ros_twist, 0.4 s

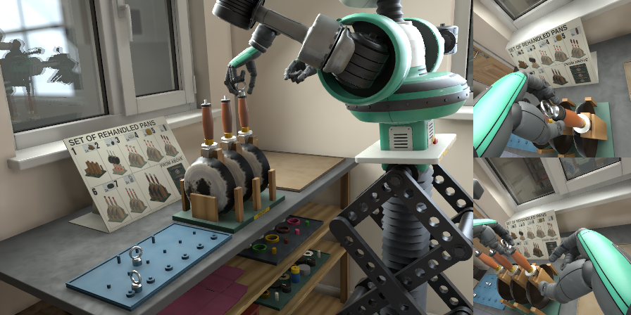R 389 -183 384, 2 88 -47, 100 -2 0, 21, tips 14 22 125, 15 72 126, 6 43 74, -10 40 66, -22 39 59. L 471 10 360, 0 -4 -100, -88 -48 2, 27, tips 15 -26 125, 23 -68 125, 6 -67 125, -10 -41 65, -22 -40 59. Base. Camera -275 1145 490, 55 -80 -25, -83 -56 -6

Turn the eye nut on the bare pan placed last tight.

right_twist: {linear: {x: 0.000, y: 0.000, z: 0.000}, angular: {x: 0.00, y: 0.00, z: 0.00}}
right_gripper: {position: 0.021}
right_thumb: {thumb_x: 0.000, thumb_y: 0.000, thumb_z: 0.000}
right_index: {index_x: 0.000, index_y: 0.000, index_z: 0.000}
right_middle: {middle_x: 0.000, middle_y: 0.000, middle_z: 0.000}
right_ring: {ring_x: 0.000, ring_y: 0.000, ring_z: 0.000}
right_little: {little_x: 0.000, little_y: 0.000, little_z: 0.000}
left_twist: {linear: {x: -0.002, y: -0.002, z: 0.000}, angular: {x: -0.02, y: 0.03, z: 1.95}}
left_gripper: {position: 0.026}
left_thumb: {thumb_x: 0.000, thumb_y: 0.000, thumb_z: 0.000}
left_index: {index_x: 0.000, index_y: 0.000, index_z: 0.000}
left_middle: {middle_x: 0.000, middle_y: 0.000, middle_z: 0.000}
left_ring: {ring_x: 0.000, ring_y: 0.002, ring_z: 0.003}
left_little: {little_x: 0.002, little_y: 0.003, little_z: 0.002}
cmd_vel: {linear: {x: 0.000, y: 0.000}, angular: {z: 0.000}}
